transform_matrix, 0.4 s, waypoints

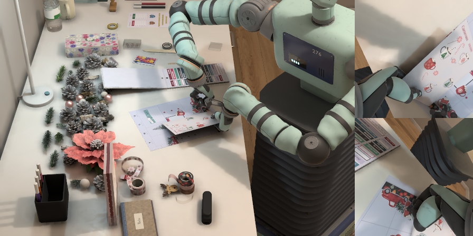R 316 -289 13, 26 -23 -94, -68 65 -35, 0, tips 18 37 68, 15 39 104, 5 37 63. L 338 -197 28, -28 -84 -46, -13 -44 89, 0, tips 14 -34 104, 18 -40 105, 5 -41 104. Camera 1504 784 1300, -55 -54 -64, -70 71 0
right matrix: -0.689 -0.676 0.261 0.316 -0.725 0.651 -0.227 -0.289 -0.016 -0.345 -0.938 0.013; gripper: 0.000; thumb: 0.018 0.037 0.068; index: 0.015 0.039 0.104; middle: 0.005 0.037 0.063
left matrix: 0.950 -0.132 -0.282 0.338 -0.311 -0.438 -0.843 -0.197 -0.012 0.889 -0.457 0.028; gripper: 0.000; thumb: 0.014 -0.034 0.104; index: 0.018 -0.040 0.105; middle: 0.005 -0.041 0.104

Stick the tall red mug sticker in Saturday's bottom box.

right matrix: -0.689 -0.676 0.261 0.316 -0.725 0.651 -0.227 -0.289 -0.017 -0.345 -0.938 0.006; index: 0.015 0.039 0.105
left thumb: 0.021 -0.068 0.083; index: 0.014 -0.012 0.086; middle: 0.004 -0.031 0.097
